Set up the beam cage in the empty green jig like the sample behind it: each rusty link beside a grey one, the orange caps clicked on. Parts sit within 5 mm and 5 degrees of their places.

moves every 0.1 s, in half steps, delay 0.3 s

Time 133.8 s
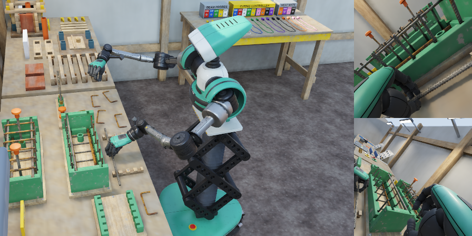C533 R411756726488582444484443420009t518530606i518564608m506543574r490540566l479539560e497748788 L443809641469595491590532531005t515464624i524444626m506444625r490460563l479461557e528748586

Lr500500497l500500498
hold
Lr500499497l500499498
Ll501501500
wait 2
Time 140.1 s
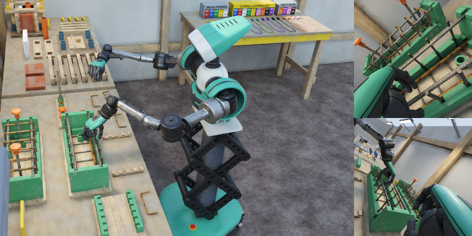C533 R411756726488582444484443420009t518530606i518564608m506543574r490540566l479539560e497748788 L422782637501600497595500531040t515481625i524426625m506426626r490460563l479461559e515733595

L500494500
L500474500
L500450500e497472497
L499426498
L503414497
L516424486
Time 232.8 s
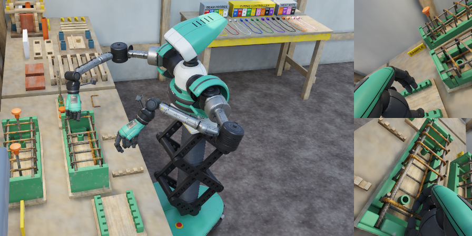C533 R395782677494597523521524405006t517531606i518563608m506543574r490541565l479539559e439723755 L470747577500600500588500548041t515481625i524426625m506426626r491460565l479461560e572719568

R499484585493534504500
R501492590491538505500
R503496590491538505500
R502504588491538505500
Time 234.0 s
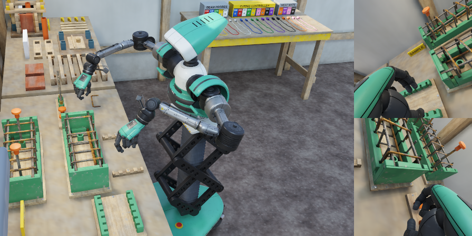C533 R395782726497600509448506415009t517530606i517564608m506543574r490541565l479539559e468721800 L470747577500600500588500548041t515481625i524426625m506426626r491460565l479461560e572719568

R501534584491538505500
R503536583491538505500
R503536583493536504500
R501536584493536504500e541500516
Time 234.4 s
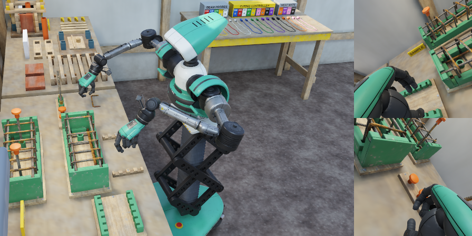C533 R394788741496600505429500430009t517530606i517564608m506543574r490541565l479539559e477721805 L470747577500600500588500548041t515481625i524426625m506426626r491460565l479461560e572719568

R500534582493538504500e536504513
R502532575493534504500
R503526565494528506500
R503522547495522504500
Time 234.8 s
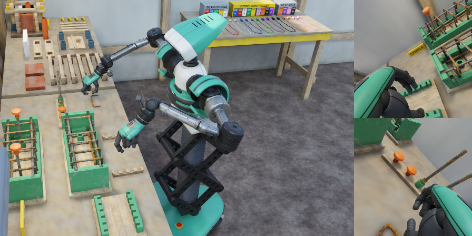C533 R394796759493600500413494452009t517530606i517564608m506543574r490541565l479539559e486720809 L470747577500600500588500548041t515481625i524426625m506426626r491460565l479461560e572719567

R499512530497514503500
R501506515
R502502506500502500500
hold
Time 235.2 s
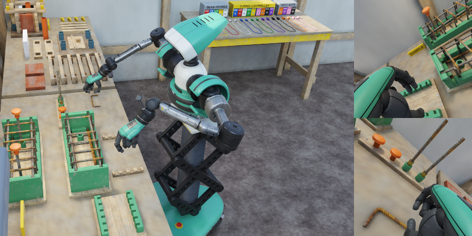C533 R394801771490599497405490470009t517530606i517564608m506543574r490541565l479539559e492720811 L470747577500600500588500548041t515481625i524426625m506426626r491460565l479461560e572719568

hold
R497516497
R496534495502502499500
R496548495
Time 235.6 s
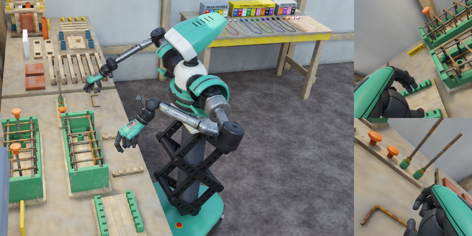C533 R395802772490599497405489472009t517530606i517564608m506543574r490541565l479539559e492720811 L470747577500600500588500548041t515481625i524426625m506426626r491460565l479461560e572719568

R499552496500502500500
R499546496
R499536498
R499524498
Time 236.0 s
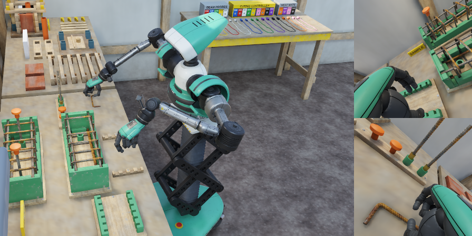C533 R394811771490599498404490473009t517530606i517564608m506543574r490541565l479539559e487721809 L470747577500600500588500548041t515481625i524426625m506426626r491460565l479461560e572719568

R500516500
R500506500
hold
hold
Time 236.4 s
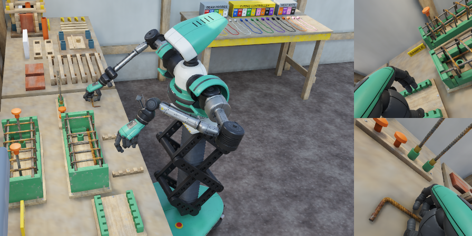C533 R394817771490599497404490473009t517530606i517564608m506543574r490541565l479539559e484722808 L470747577500600500588500548041t515481625i524426625m506426626r491460565l479461560e572719568

hold
Rt500504501i501495500
hold
Rt500504500i501495499
Ri500494500
Rt500502500i500495500
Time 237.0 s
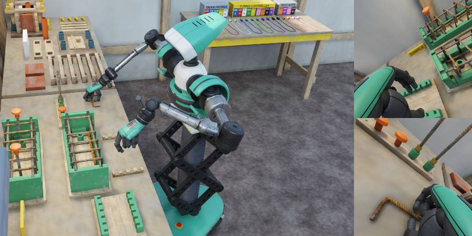C533 R394817771490599498404490473008t517531606i518563608m506543574r490541565l479539559e484723808 L470747577500600500588500548041t515481625i524426625m506426626r491460565l479461560e572719568

Ri500495500
R500500500t500502500i500500499
Rt500499500i500499499
R500502500t501501498i501496498m500500499l500500499
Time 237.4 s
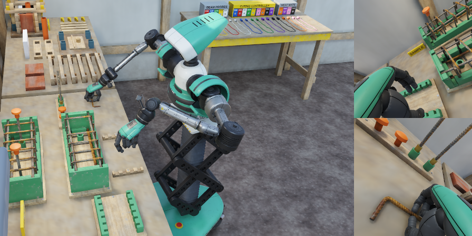C533 R394817771490599498404490473000t517535606i518556608m506543574r490541565l479539559e484723808 L470747577500600500588500548041t515481625i524426625m506426626r491460565l479461560e572719568

Rt501502498m500500497r500500498l500500498
Rr500500497l500500497
Rt500503499i500497499m500500497
R500502500t500504499i500496499m500500497r500500497l501501498
Rt500505499i501495498m500500497l501501498
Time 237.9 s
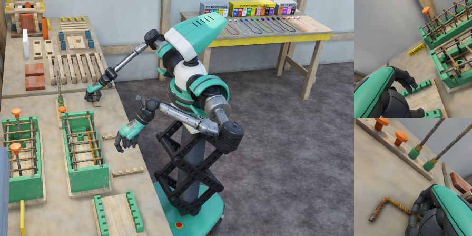C533 R394817771490599498404490473000t518535605i519554607m507543572r490541564l479539558e484723808 L470747577500600500588500548041t515481625i524426625m506426626r491460565l479461560e572719568

Rm500500497r500501497l500501498
Rt501506498i501494497m500500497l500500498
hold
Rt501507497i501493496m500501498r500501498l500501498
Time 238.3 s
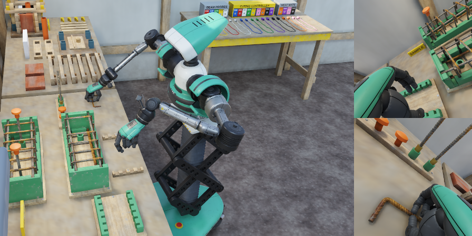C533 R394817771490599497404490473000t518536605i519553608m507543569r490541561l479540555e484723808 L470747577500600500588500548041t515481625i524426625m506426626r491460565l479461560e572719568

hold
Rm500501498r500501498l500501498
hold
Rm500500498r500501498l501499501
Rl501499501
hold
Rl501499501
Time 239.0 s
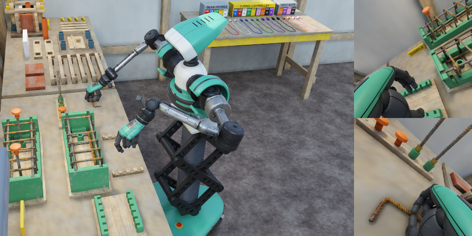C533 R394817771490599497404490473000t518536605i519553608m507545564r490543557l478541552e484723808 L470747577500600500588500548041t515481625i524426625m506426626r491460565l479461560e572719568

hold
Rl501499501
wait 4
R500488500
R498474501
R498456501500490500500
R500442494498480501500
R501438472496474501500
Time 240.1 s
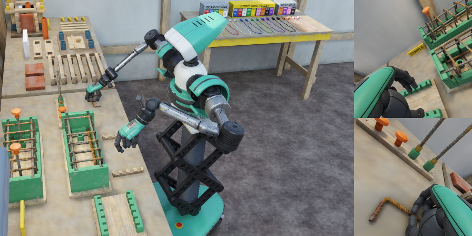C533 R394817771490599498404490473000t518536606i519553608m507545563r490543556l479539553e484722808 L470747577500600500588500548041t515481625i524426625m506426626r491460565l479461560e572719568

R502440444496468501500
R502442423496464501500
R502442413497462503500
R503442408497460503500
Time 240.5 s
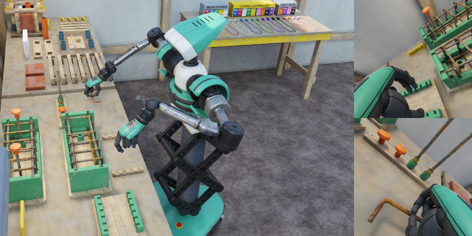C533 R394806769490599495408489462000t518536606i519553608m507545563r490543556l479539553e488719810 L470747577500600500588500548041t515481625i524426625m506426626r491460565l479461560e572719568

R503442408496460501500
R503442408494460502500
R503442408494462502500
R503442408496462501500
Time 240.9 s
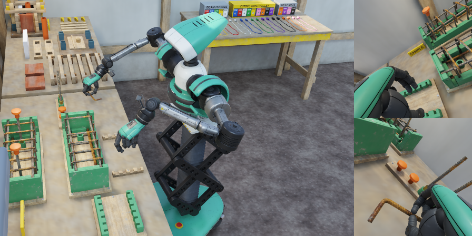C533 R395794751490599490422486439000t518536606i519553608m507545563r490543556l479539553e486719809 L470747577500600500588500548041t515481625i524426625m506426626r491460565l479461560e572719568

R501442409496460501500
R502448406496460501500
R502458404496462501500
R503470402494462502500
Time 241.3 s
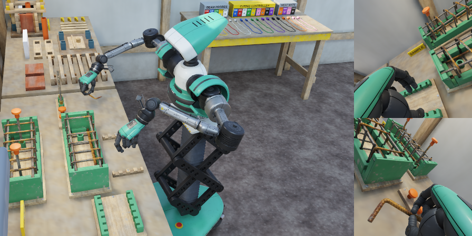C533 R396782732492599485442483420000t518536606i519553608m507545563r490543556l479539553e479720806 L470747577500600500588500548041t515481625i524426625m506426626r491460565l479461560e572719568

R502480400494462502500e433500451
R504494398496462501500
R502502394497462503500
R504512393496462501500
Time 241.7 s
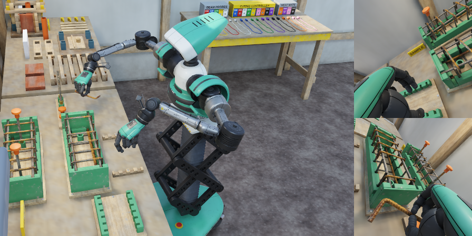C533 R397772709497598480471480406000t518536606i519553608m507545563r490543556l479539553e463722796 L470747577500600500588500548041t515481625i524426625m506426626r491460565l479461560e572719568

R502510394494462502500
R503510396494462502500
R504510399497464503500e449512405
R504508412497468503500e463508413
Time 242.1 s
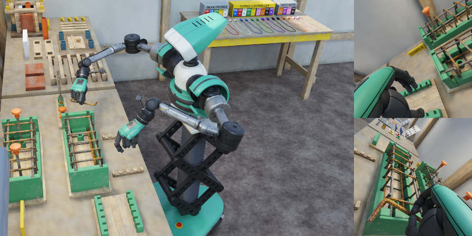C533 R398773689501597478495478403000t518536606i519553608m507545563r490543556l479539553e452723784 L470747577500600500588500548041t515481625i524426625m506426626r491460565l479461560e572719567

R504506429496474501500e472510423
R502504449498482501500
R502504468498490501500
R501500485499496503500
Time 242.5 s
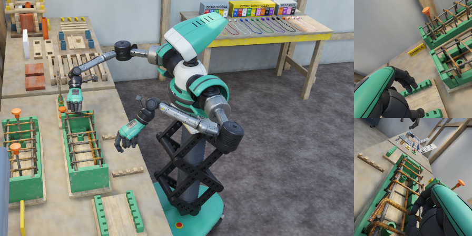C533 R399775668506597476522475406000t518536606i519553608m507545563r490543556l479539553e442726765 L470747577500600500588500548041t515481625i524426625m506426626r491460565l479461560e572719568

hold
R500498500
R500500500500500500500
hold
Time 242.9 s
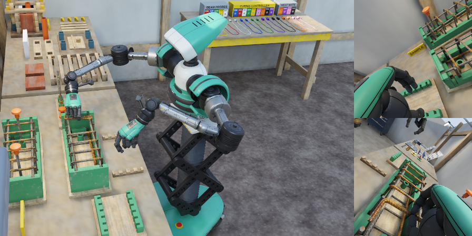C533 R400776660508597475530474408000t518536606i519553608m507545563r490543556l479539553e439728756 L470747577500600500588500548041t515481625i524426625m506426626r491460565l479461560e572719568

R500500500
R500512500503500495500
R504526499503498491500
R504530499503498491500
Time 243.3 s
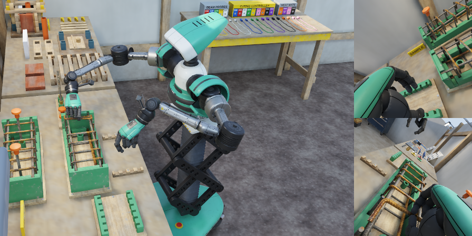C533 R400776660508597475531474408000t518536606i519553608m507545563r490543556l479539553e439728756 L470747577500600500588500548041t515481625i524426625m506426626r491460565l479461560e572719568

R504526499502500493500
R502520499
R501516502
R501508502
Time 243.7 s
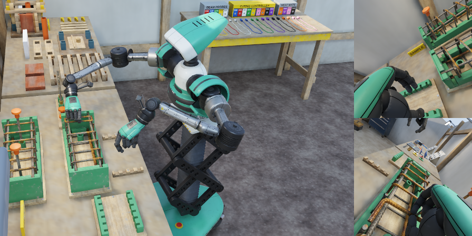C533 R400781660513596477530474408000t518536606i519553608m507545563r490543556l479539553e439731752 L470747577500600500588500548041t515481625i524426625m506426626r491460565l479461560e572719568

R500502500
hold
hold
Rt501505498i501495497l500499501
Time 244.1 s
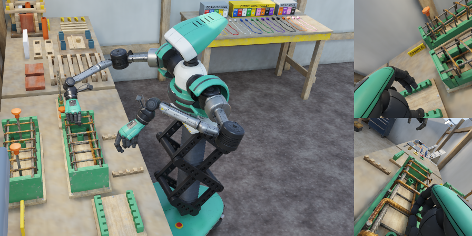C533 R400784660514596477529474408000t518536606i519553608m507545563r490543556l479539553e439732752 L470747577500600500588500548041t515481625i524426625m506426626r491460565l479461560e572719568

Rt500502499i500498499
Rt500499500i500501500l500501500
Rt500498500l500501499
Rt500498500i500502500
Rt500498500i500503500
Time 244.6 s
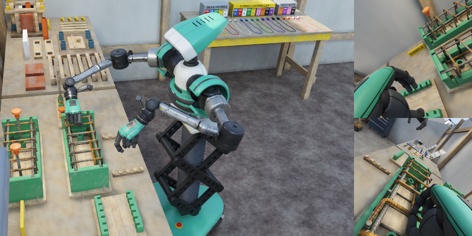C533 R400784660514596477529474408000t518536606i519553608m507545563r490543556l479539554e439732752 L470747577500600500588500548041t515481625i524426625m506426626r491460565l479461560e572719568

Rt500496500i499504500l501500500
Rt500498500i499505500m500499503r500498502l501500502
Rt500501500m500499507r500499504l501499504
Rm500499508r500497505
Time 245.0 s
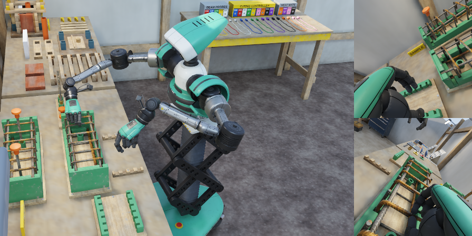C533 R400784660514596477529474408002t518533606i519556608m507545563r490543556l478540553e439732752 L470747577500600500588500548041t515481625i524426625m506426626r491460565l479461560e572719568

Ri500501500m500500506r500499506
Rm499500504l500500502
Rr500500504
Rm500500502l500500502
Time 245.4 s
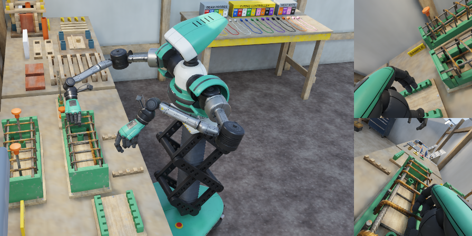C533 R400784660514596477529474408004t518533606i518561608m507543570r490541560l479539557e439732752 L470747577500600500588500548041t515481625i524426625m506426626r491460565l479461560e572719568

Rr500500502
R501500497507500502500
R503500495516500505500
R504500492523500507500
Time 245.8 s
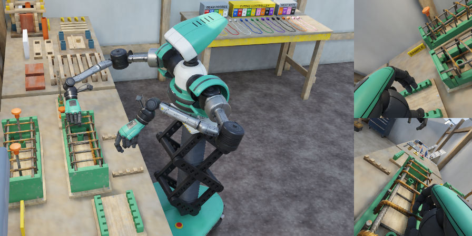C533 R400784660514596477529474408004t518533606i518561608m506543573r490540565l479539558e439732752 L470747577500600500588500548041t515481625i524426625m506426626r491460565l479461560e572719568

R504500492528500508500e491466473
R502500493526500508500t500500501
R500498494519500506500
R502498493510500505500
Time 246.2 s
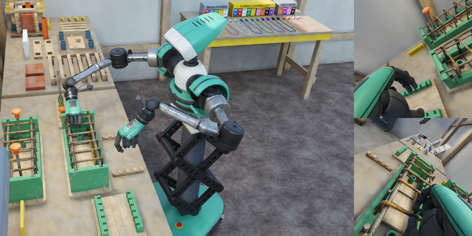C533 R401784659511599487530484406004t518533606i518561608m507543574r490540566l479539559e438729750 L470747577500600500588500548041t515481625i524426625m506426626r491460565l479461560e572719568

R503500495505500503500
R503500495
hold
R498500507
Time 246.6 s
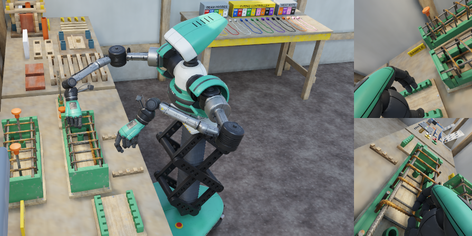C533 R401784658506600501530499405004t518533607i518561608m507543574r490540566l479539559e437724745 L470747577500600500588500548041t515481625i524426625m506426626r491460565l479461560e572719567

R496498514
R497498511
hold
hold
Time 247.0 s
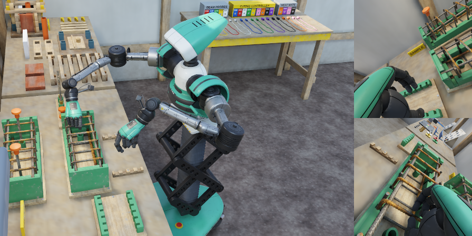C533 R401785659506600502530500405004t518533607i518561608m507543574r490540566l479539559e437724746 L470747577500600500588500548041t515481625i524426625m506426626r491460565l479461560e572719567

R500500500
R500496500
R500478500
R500456500
R500440500
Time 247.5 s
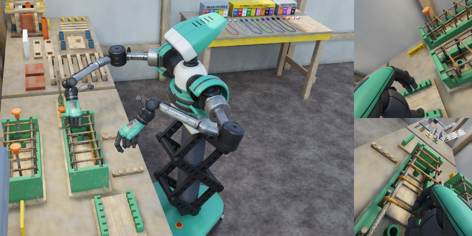C533 R400784660506600502530500405004t518533607i518561608m507543574r490540566l479539559e438724746 L470747577500600500588500548041t515481625i524426625m506426626r491460565l479461560e572719567

R502436499e501468502
R501446497
R500462500
R500484500
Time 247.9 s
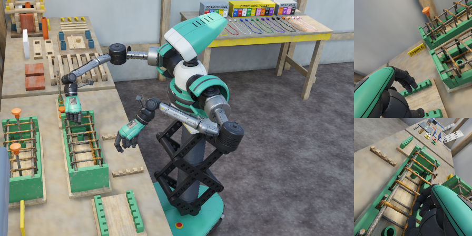C533 R400777660506600502530500405004t518533607i518561608m507543574r490540566l479539559e437721747 L470747577500600500588500548041t515481625i524426625m506426626r491460565l479461560e572719567

hold
hold
hold
hold
